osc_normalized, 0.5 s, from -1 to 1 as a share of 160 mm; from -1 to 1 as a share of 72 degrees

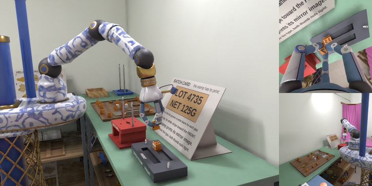R 445 -471 135, 14 -9 -99, -84 -54 -7, 14, tips 0 -18 146, 7 4 142, -17 9 146. Base. Camera 110 -1297 422, 31 93 -18, 95 -32 -3

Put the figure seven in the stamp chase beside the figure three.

[-0.066, -0.249, -0.205, 0.001, -0.012, -0.099, 1.00, 0.000, 0.000, 0.000, 0.000, 0.000, 0.000, 0.003, 0.000, -0.008, 0.000, 0.000, 0.000]
